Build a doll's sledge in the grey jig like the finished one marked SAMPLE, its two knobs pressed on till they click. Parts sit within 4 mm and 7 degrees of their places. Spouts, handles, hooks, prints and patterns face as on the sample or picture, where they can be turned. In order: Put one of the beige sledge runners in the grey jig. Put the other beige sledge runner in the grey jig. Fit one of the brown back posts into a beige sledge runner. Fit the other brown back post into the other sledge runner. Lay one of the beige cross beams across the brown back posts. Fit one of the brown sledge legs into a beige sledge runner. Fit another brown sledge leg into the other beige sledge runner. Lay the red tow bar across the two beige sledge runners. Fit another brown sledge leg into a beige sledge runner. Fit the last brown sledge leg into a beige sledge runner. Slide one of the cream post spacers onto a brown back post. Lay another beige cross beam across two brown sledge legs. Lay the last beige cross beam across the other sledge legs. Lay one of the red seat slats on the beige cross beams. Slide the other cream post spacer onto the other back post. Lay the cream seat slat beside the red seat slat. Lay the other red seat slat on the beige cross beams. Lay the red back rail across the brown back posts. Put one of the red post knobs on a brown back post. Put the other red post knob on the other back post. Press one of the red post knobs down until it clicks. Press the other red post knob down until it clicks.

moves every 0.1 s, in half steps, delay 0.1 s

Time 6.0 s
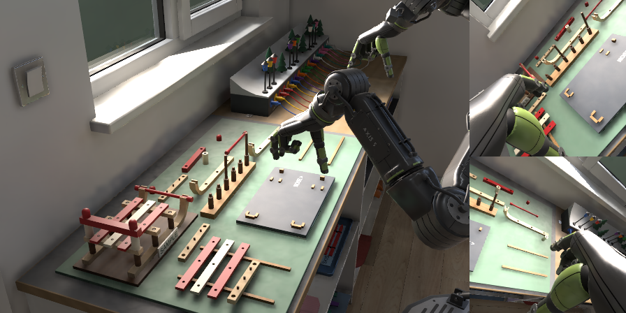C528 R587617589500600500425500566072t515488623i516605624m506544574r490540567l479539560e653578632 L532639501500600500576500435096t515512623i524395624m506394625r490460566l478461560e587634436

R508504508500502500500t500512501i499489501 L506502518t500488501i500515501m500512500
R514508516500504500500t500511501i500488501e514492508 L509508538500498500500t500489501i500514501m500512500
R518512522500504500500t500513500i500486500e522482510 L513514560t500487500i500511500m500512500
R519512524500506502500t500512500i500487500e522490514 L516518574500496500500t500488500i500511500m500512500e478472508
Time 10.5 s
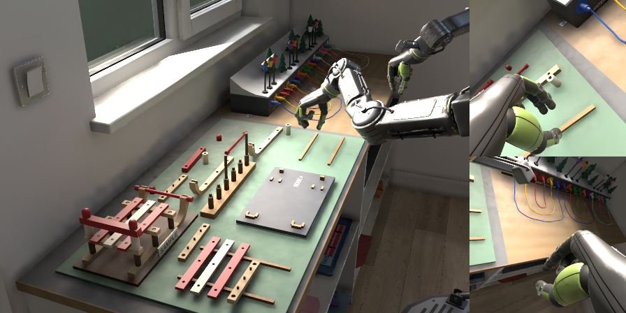C528 R623649638500600500458500591007t515531624i515562625m506544574r490540566l478539560e697596657 L558677638500600500588500452029t515475624i524432625m506431625r490460566l479461560e583638549

R490500496 B531530508
B537536510
B539538511
B535534510
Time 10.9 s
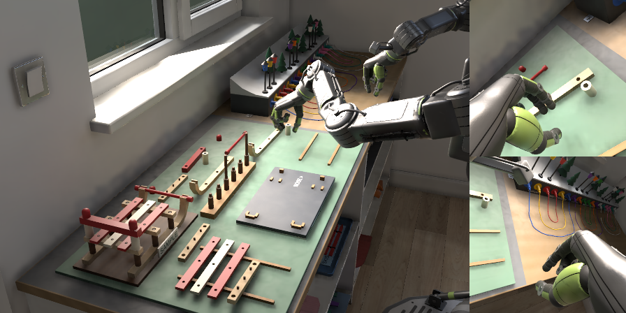C528 R599650635500600500456500590007t515531624i515562625m506544574r490540566l478539560e676596656 L535677633501600500589499455029t515475624i524432625m506431625r490460566l479461560e566638545

B528527508
L512490500500500502500 B518517505
L510492498
hold
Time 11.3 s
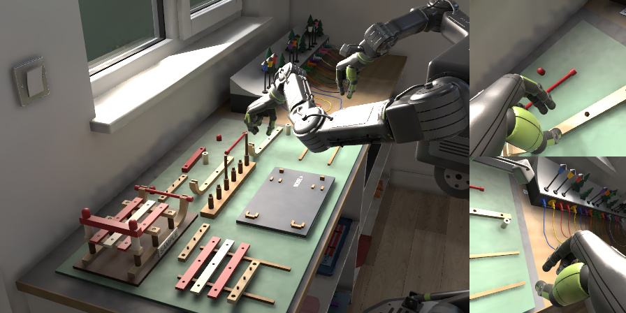C528 R582650632501600500454500589007t515531624i515562625m506544574r490540566l478539560e657596655 L517677629501600500590499457029t515475624i524432625m506431625r490460566l479461560e547638541

hold
hold
hold
hold
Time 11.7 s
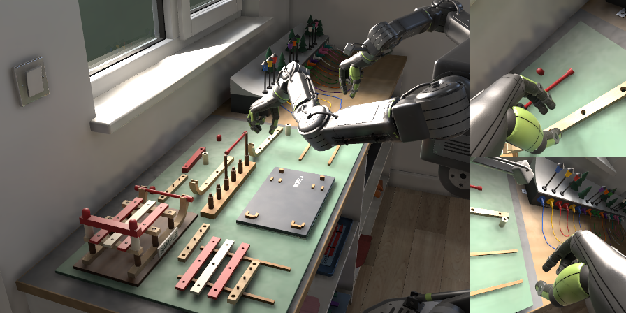C528 R584649633500600500454500589007t515531624i515562625m506544574r490540566l478539560e657596655 L519677629500600500590500457029t515475624i524432625m506431625r490460566l479461560e548638541

hold
hold
hold
hold
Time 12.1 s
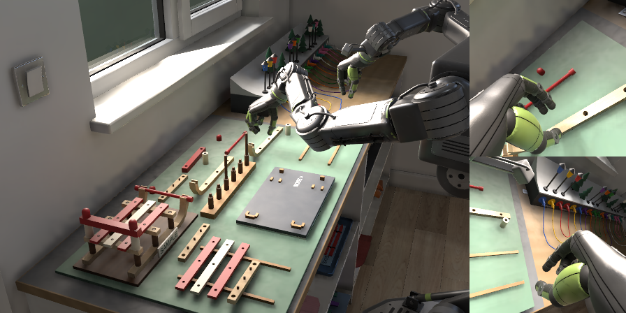C528 R583650633500600500454500589007t515531624i515562625m506544574r490540566l478539560e657596655 L519677629500600500590500457029t515475624i524432625m506431625r490460566l479461560e548638541

L502514500e500498500
L502528500502500500500e498498498
L500530500e496496498
L500528498e496494500
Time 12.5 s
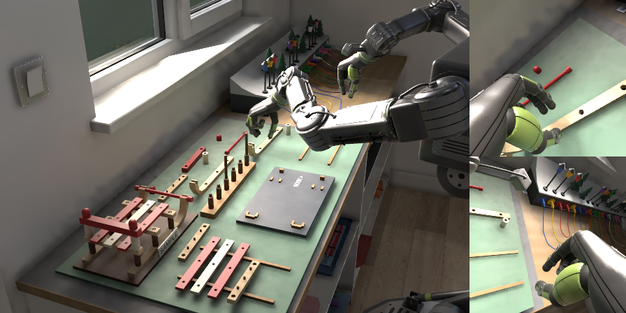C528 R583649633500600500454500589007t515531624i515562625m506544574r490540566l478539560e657596655 L519681630500600500590500457029t515475624i524432625m506431625r490460566l479461560e547638541

L500516496
hold
hold
hold
L504506500500502500500
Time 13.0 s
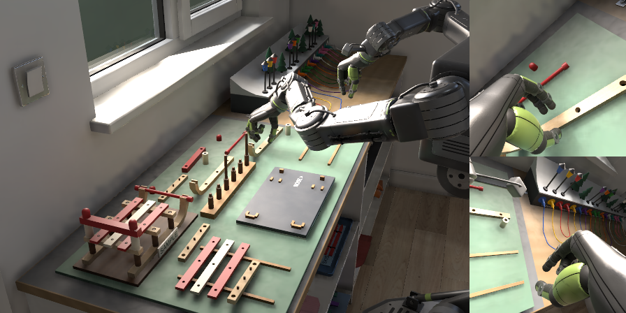C528 R583650633500600500454500589007t515531624i515562625m506544574r490540566l478539560e657596655 L519684630500600500590500457029t515475624i524432625m506431625r490460566l479461560e547637541

L506514502500502502500t500494500i500505500m500504500e502498502
L504516500e500496502
L500514498t500494500i500505500m500504500e502498500
Lt500495500i500505500m500504500e502498500
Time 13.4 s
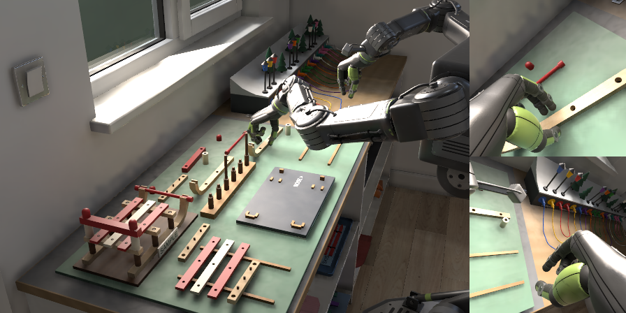C528 R583650633500600500454500589007t515531624i515562625m506544574r490540566l478539560e657596655 L520687630499600500590501456022t515471624i524435625m506434625r490460566l479461560e547637541

Lt500501500i500505500m500504500
L500498498i500501500m500504500
Li500499500m500505500
Lm500505500
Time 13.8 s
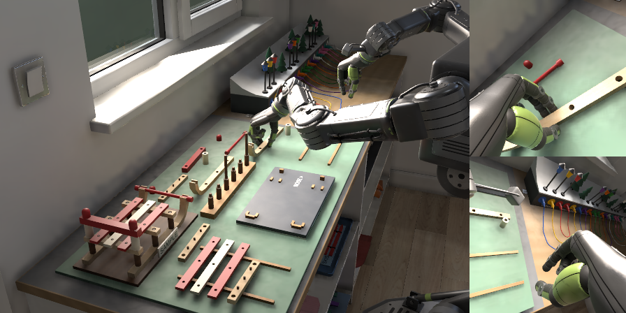C528 R583650633500600500454500589007t515531624i515562625m506544574r490540566l478539560e657596655 L520689630499600500590501456017t515471625i524439626m506438625r490460566l479461560e547637541

L500494496t501495499i500503499m500501499
L500478496t501486496i499507498m499503498r500500498l500500498e492486498
L500456496502502500500t502479494i498510497m499506497r500500497l501500497e484478498
L504434492500508500500t502480493i498510497m499508496e476472486
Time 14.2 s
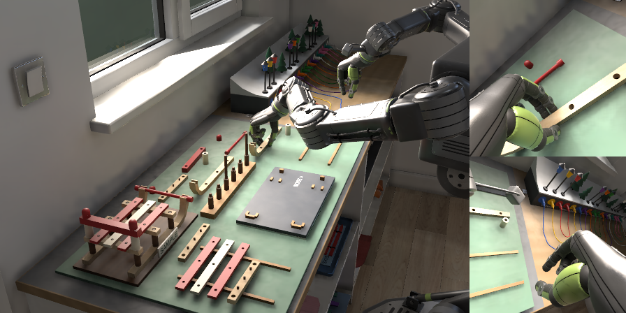C528 R583650633500600500454500589007t515531624i515562625m506544574r490540566l478539560e657596655 L520687630499600500590501456015t515470624i524440625m506440625r490460566l479461559e546636541

L506422484500516498500t502481494m500509496r500500497l501499497
L509442474500524498500r500500497
L509470468498530498500i499511496l500500498
L511490466498534498500r500500497l500500498
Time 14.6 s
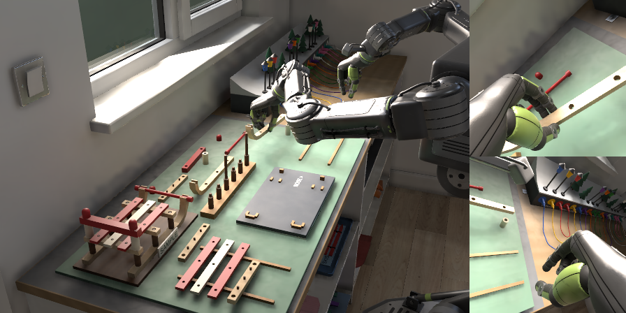C528 R583650633500600500454500589007t515531624i515562625m506544574r490540566l478539560e657596655 L521673627500600500584500446013t515468624i523440625m506440625r490460562l479460555e539631535

L513498466498534498500
L513502466498534496500i498510497r500499497l500499498
L511500466498534496500
L511500466500534498500
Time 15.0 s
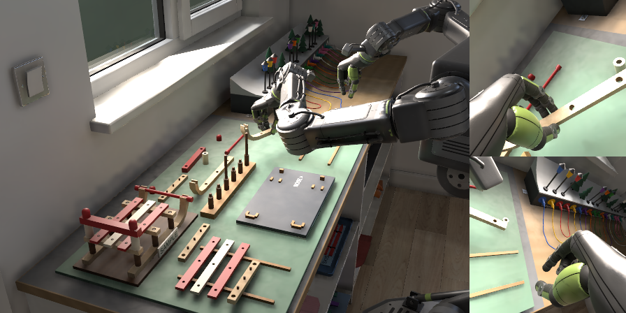C528 R583650633500600500454500589007t515531624i515562625m506544574r490540566l478539560e657596655 L523673620501600498567498426013t515468624i524440625m507440625r490460559l479460553e534633525

L511502466500534498500r500499498l500499498
L511502466498534498500
L511500466498534498500
L511500466498534500500r499498499
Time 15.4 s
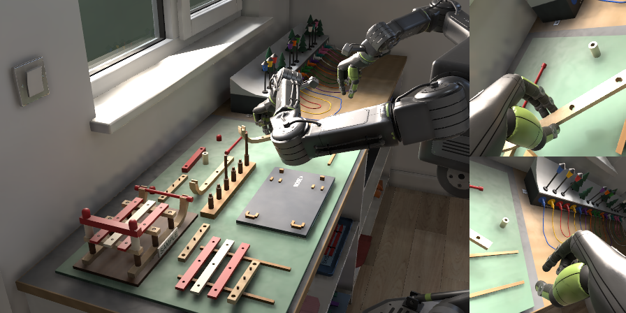C528 R583650633500600500454500589007t515531624i515562625m506544574r490540566l478539560e657596655 L525674613502600497545496411013t515468624i524440626m507440625r490458556l478459551e530634516

L511500466498532500500
L513500468498532498500
L513502468498534498500
L511502466498534500500
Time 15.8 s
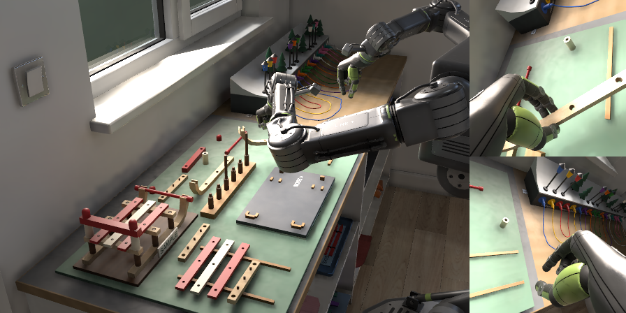C528 R583650633500600500454500589007t515531624i515562625m506544574r490540566l478539560e657596655 L528674605501600495521495402013t515468624i524440626m507440625r490457556l478458551e528635508

L511500468498532500500
L508498480498520500500
hold
hold
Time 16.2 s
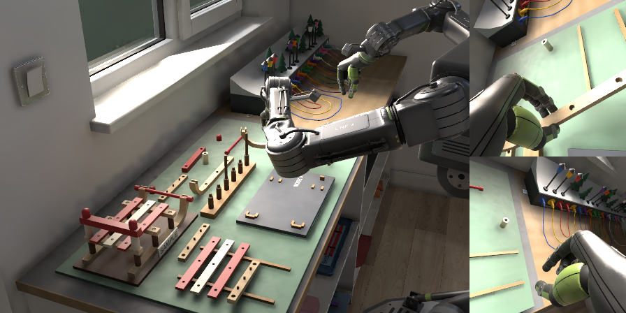C528 R583650633500600500454500589007t515531624i515562625m506544574r490540566l478539560e657596655 L530675599500600493500493400013t515468624i524440626m507440625r490457556l478458551e527635503

hold
hold
L506498484500514500500
L511500472498528500500
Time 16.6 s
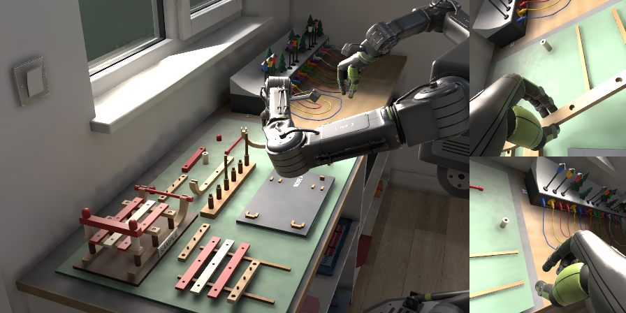C528 R583650633500600500454500589007t515531624i515562625m506544574r490540566l478539560e657596655 L530675599500600493499493400013t515468624i524440626m507440625r490457556l478458551e527635503

L511502466498534500500
L513502466498534500500
L513502466498534500500
L513500466496534500500
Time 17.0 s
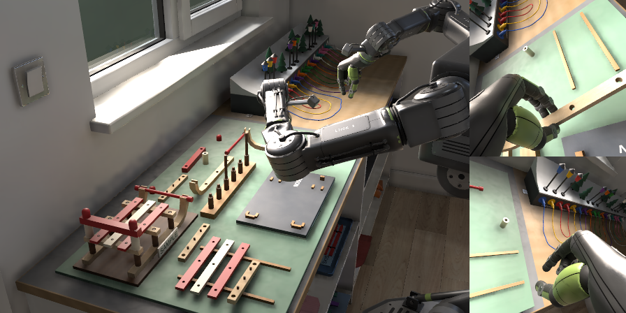C528 R583650633500600500454500589007t515531624i515562625m506544574r490540566l478539560e657596655 L532675593498600492476492403013t515468624i524440626m507440625r490457556l478458551e526635499

L513500466496534500500
L513500466498534500500
L513502466498534502500
L513500468498534502500
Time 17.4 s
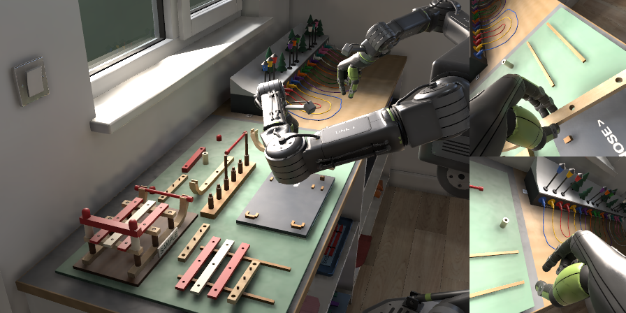C528 R583650633500600500454500589007t515531624i515562625m506544574r490540566l478539560e657596655 L534676585495599491451490413013t515468624i524440626m507440625r490457556l478458551e526635496

L513500468498534500500
L513502466498534502500
L513502466498534502500
L515500466498532502500
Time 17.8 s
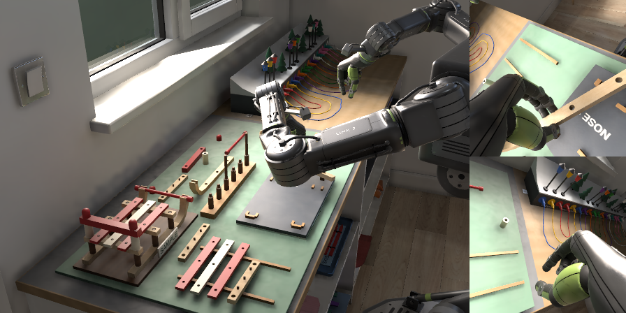C528 R583650633500600500454500589007t515531624i515562625m506544574r490540566l478539560e657596655 L536677578491599491431488429013t515468624i524440626m507440625r490457556l478458551e526635493

L515500466498532502500
L513502466498534502500
L513502466498534502500
L515502466498534500500
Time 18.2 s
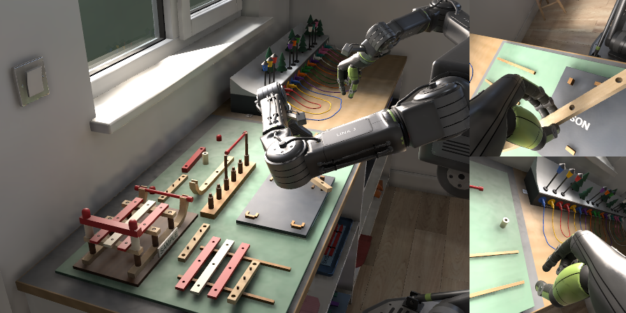C528 R583650633500600500454500589007t515531624i515562625m506544574r490540566l478539560e657596655 L539678571487599493415485449013t515468624i524440626m507440625r490457556l478458551e525634491

L513502466498534502500e498494492
L513502466500534502500e496490490
L513500466500534502500e498494490
L513500466498534502500
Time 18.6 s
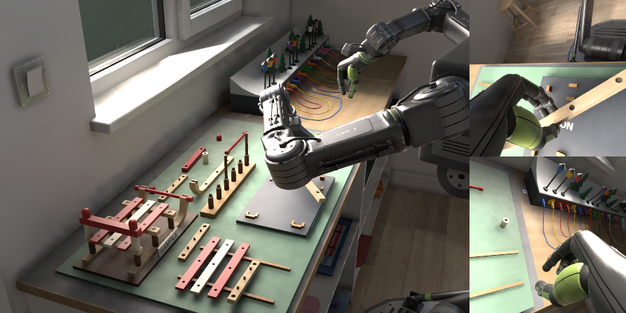C528 R583650633500600500454500589007t515531624i515562625m506544574r490540566l478539560e657596655 L541678564484599496405484474013t515468624i524440626m507440625r490457556l478458551e525633489

L513500466498532502500
L513502466500532502500
L513502466500534502500
L513502466500534502500
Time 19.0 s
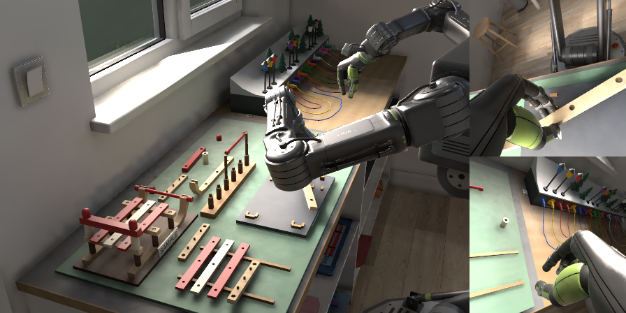C528 R583650633500600500454500589007t515531624i515562625m506544574r490540566l478539560e657596655 L544679557482598500402482499013t515468624i524440626m507440625r490457556l478458551e525633486

L513500466500534502500
L513500466500532504500
L511502470500530502500
L511502474500526502500
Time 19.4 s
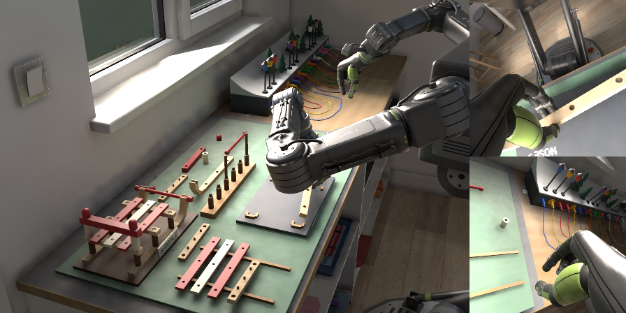C528 R583650633500600500454500589007t515531624i515562625m506544574r490540566l478539560e657596655 L546680549481598505405480524013t515468624i524440626m507440625r490457556l478458551e525633483

L508506480500518502500
L506508486500512500500t501482494i498511496
L502506494
L500502498500502500500
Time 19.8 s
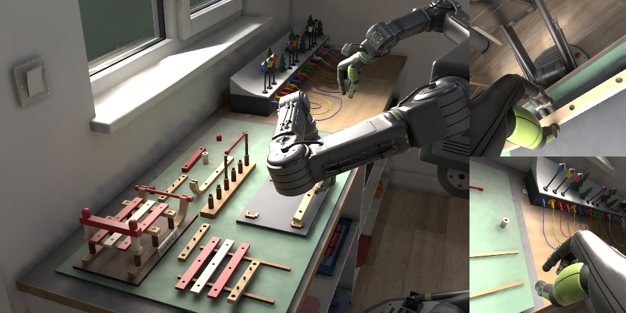C528 R583650633500600500454500589007t515531624i515562625m506544574r490540566l478539560e657596655 L547681545481598508410479538013t515468624i524440625m507440625r490457556l478458551e525633481

L502498500
hold
hold
hold
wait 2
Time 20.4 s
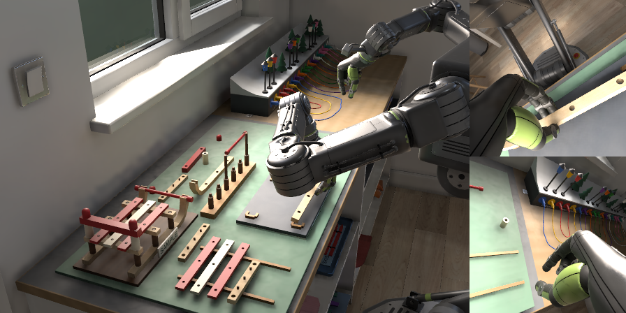C528 R583650633500600500454500589007t515531624i515562625m506544574r490540566l478539560e657596655 L548682545481598509410479539013t514468624i524441625m507440625r490457556l478458551e526633481

L502498500
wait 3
L500500498498498500500
L500502498496498500500
L502504498496498500500
L502504500496496500500
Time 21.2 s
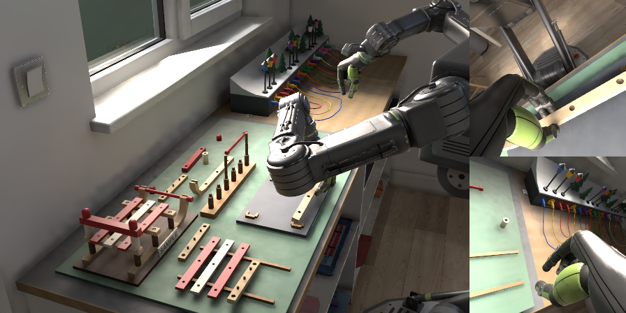C528 R583650633500600500454500589007t515531624i515562625m506544574r490540566l478539560e657596655 L547682545481598507410480539013t514468624i524441625m507440625r490457556l478458551e526633482

L502504498496496498500
L502504498496498498500t503482495m499510496
L502506498
L502506498498500500500
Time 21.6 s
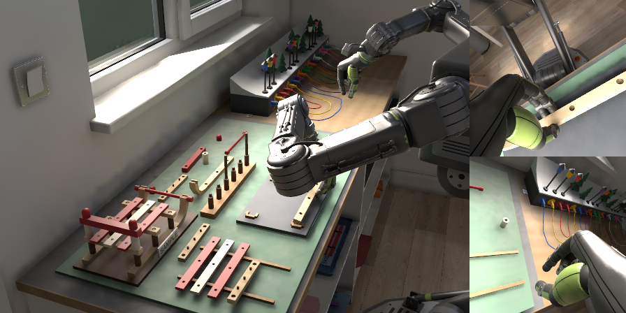C528 R583650633500600500454500589007t515531624i515562625m506544574r490540566l478539560e657596655 L548683545482598503409482537013t514468624i524441625m507440625r490457556l478458551e526634483

L504504496498500498500
L504500496498500496500
L502500498498500494500
L500500500496500490500
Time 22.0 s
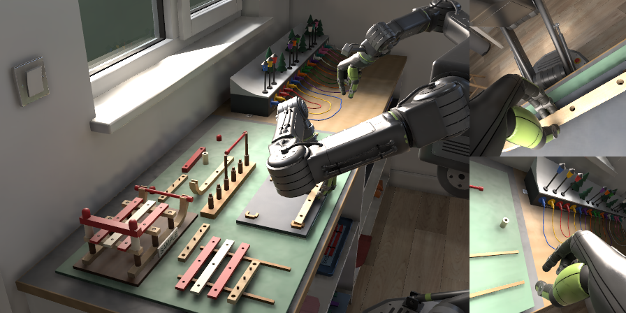C528 R583650633500600500454500589007t515531624i515562625m506544574r490540566l478539560e657596655 L548685544484599502409484537013t514469625i523441625m506441625r490457556l478458551e526635483

L498500500496500488500
L496500500496500488500
L496500500494500488500
L498500500494498488500
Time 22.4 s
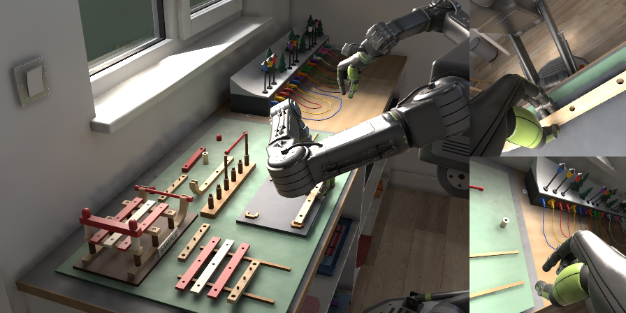C528 R583650633500600500454500589007t515531624i515562625m506544574r490540566l478539560e657596655 L548685544492600499408493538013t514469625i523441625m506441625r490457556l478458551e526636484

L498500502496498490500
L498500500496500492500
hold
L500500500500500498500
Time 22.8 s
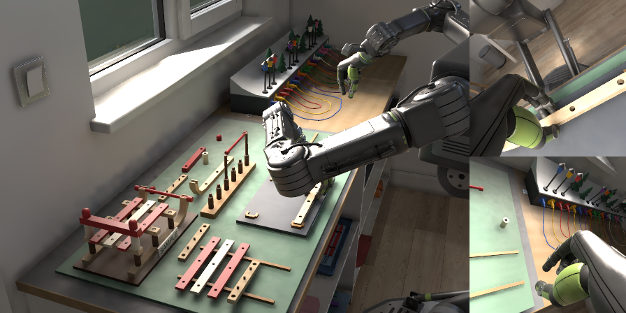C528 R583649633500600500454500589007t515531624i515562625m506544574r490540566l478539560e657596655 L547685545500600495407502537013t514469625i523441625m506441625r490457556l478458551e526637486

hold
hold
L502500498t501490497i499505498m500504498
L504500498t501500500i500501500m500501500
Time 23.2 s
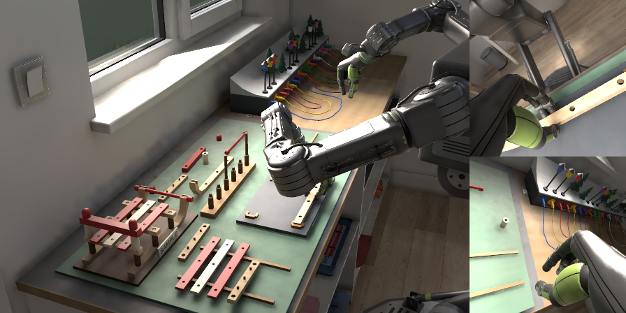C528 R583649633500600500454500589007t515531624i515562625m506544574r490540566l478539560e657596655 L547685545501600495407503537013t514469625i523441625m506441625r490457556l478458551e526637487

Lt500502500i500498500m500498500
L502498498t500504500i500496500m500496500e496492500
L500482500500498500500t500505500i500493500m500493500r500501502l500501501e490474500
L498466500500496500500m500494500r501504503l501502505e488466500
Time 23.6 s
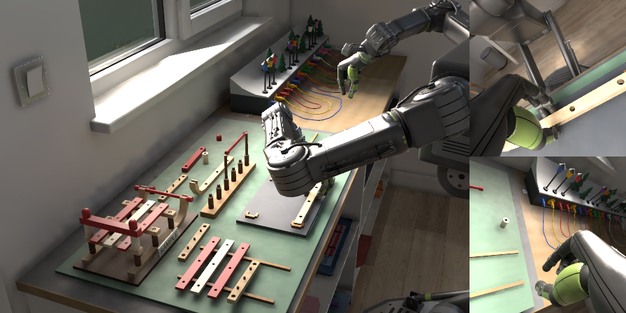C528 R583650633500600500454500589007t515531624i515562625m506544574r490540566l478539560e657596655 L548685545501600495407503537018t514471625i523439625m506439625r490457556l478458551e526636486

L498472500t501501500r500501505l500501504
Lm500499500r500501503l501502504
Lt501498500r500500506l501501505
Lr500501505
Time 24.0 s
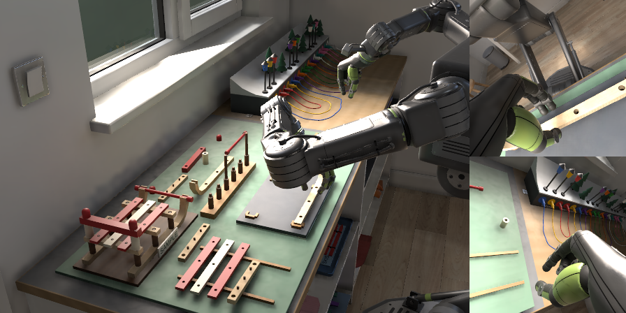C528 R583650633500600500454500589007t515531624i515562625m506544574r490540566l478539560e657596655 L547681545501600494407503536027t515475625i524434625m506433625r490459560l478460555e524631486

L500496500500498500500t500501500i500498500m500499500
L492492504500486500500r500500502
L482490508500474500500
L476490508502468500500r500500501
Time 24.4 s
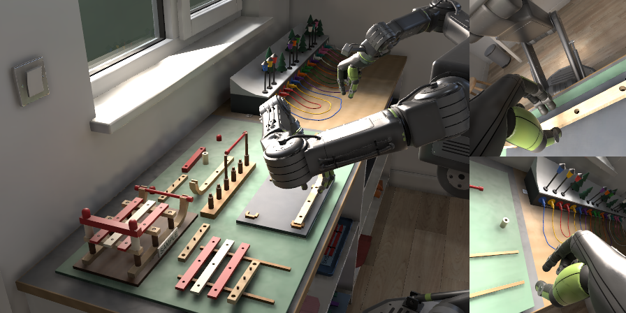C528 R583650633500600500454500589007t515531624i515562625m506544574r490540566l478539560e657596655 L546680545502600494405503532027t515474625i524432625m507432625r490460565l479461559e524631486

L474492509502466502500
L472494511500464502500
L474494509500464500500
L474492509502464500500
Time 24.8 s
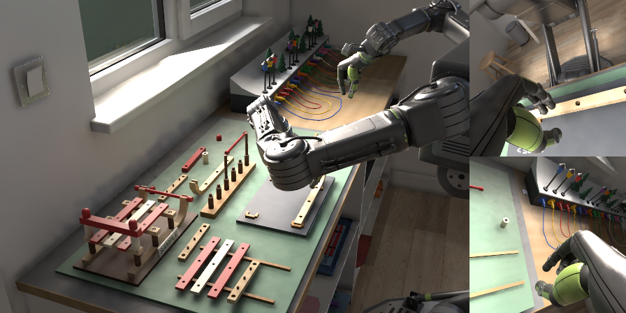C528 R583649632500600500454500589007t515531624i515562625m506544574r490540566l478539560e657596655 L540679548502600495400503506028t515475625i524432625m507432625r490460566l479461559e524630482

L474492511502464500500
L472494511500464500500
L474494509500464502500e500490484
L474492509502464502500
